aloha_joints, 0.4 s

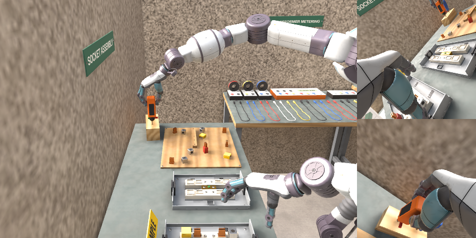R joints 121 37 -123 65 89 -36 27, 969 -336 1049, 5 -7 -100, 99 11 4, 37, tips 19 29 153, 33 85 154, 9 87 155. L joints 62 89 -70 131 25 -26 50, 557 345 971, 31 -4 -95, -84 45 -30, 119, tips 21 14 152, 30 -130 154, 6 -130 154. Torso joints 514. Base. Camera 698 1068 1592, 9 -91 -41, -100 -9 -1
[1.083, 1.560, -1.224, 2.284, 0.441, -0.453, 0.864, 1.00, 0.021, 0.014, 0.152, 0.030, -0.130, 0.154, 0.006, -0.130, 0.154, 2.105, 0.648, -2.150, 1.126, 1.559, -0.633, 0.469, 0.31, 0.019, 0.029, 0.153, 0.033, 0.085, 0.154, 0.009, 0.087, 0.155, 0.514, 0.000, 0.000, 0.000]

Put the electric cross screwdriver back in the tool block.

[1.082, 1.561, -1.225, 2.284, 0.439, -0.452, 0.866, 1.00, 0.021, 0.014, 0.152, 0.030, -0.130, 0.154, 0.006, -0.130, 0.154, 2.106, 0.649, -2.150, 1.129, 1.557, -0.633, 0.471, 0.19, 0.019, 0.033, 0.152, 0.033, 0.083, 0.154, 0.009, 0.084, 0.154, 0.515, 0.000, 0.000, 0.000]
